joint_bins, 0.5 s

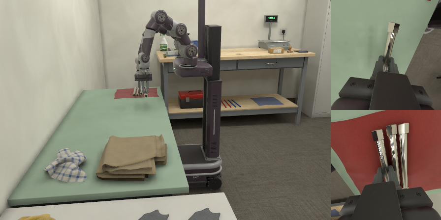R joints -29 42 25 93 0 20 -62, 408 2 178, 1 0 -100, 100 2 1, 18. L joints 22 28 17 117 0 18 -110, 365 314 248, 0 0 -100, -100 -4 0, 18. Torso joints 721. Base. Camera 301 2228 759, -3 -95 -32, -100 4 -2

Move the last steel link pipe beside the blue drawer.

128 117 126 135 128 134 128 27 128 128 128 128 128 128 128 25 128 128 128 128
